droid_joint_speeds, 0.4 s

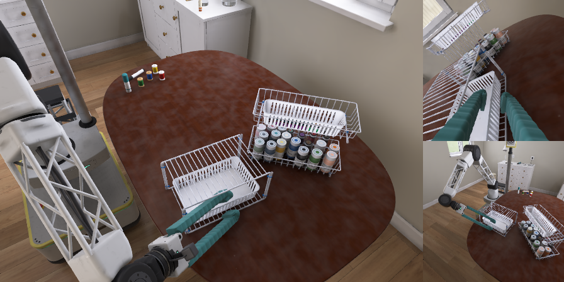R joints -8 42 86 58 83 -82, 853 465 58, -34 80 -50, 76 -7 -64, 36. Torso joints 174. Camera 1194 199 802, -59 36 -72, 53 85 0

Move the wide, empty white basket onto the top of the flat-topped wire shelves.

[-0.03, -0.18, 0.22, 0.00, -0.43, -0.47, 1.00, -0.001]
